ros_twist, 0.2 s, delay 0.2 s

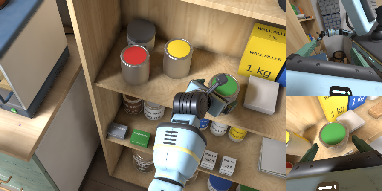R 632 -644 102, 73 -29 -62, -37 -93 0, 110. L 384 107 373, -16 -99 -7, -91 17 -38, 110. Camera 14 -624 992, 51 18 -84, 34 -94 0

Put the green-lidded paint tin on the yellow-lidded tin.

right_twist: {linear: {x: 0.051, y: -0.022, z: -0.048}, angular: {x: 0.00, y: 0.00, z: 0.00}}
right_gripper: {position: 0.110}
left_twist: {linear: {x: 0.000, y: 0.000, z: 0.000}, angular: {x: 0.00, y: 0.00, z: 0.00}}
left_gripper: {position: 0.110}
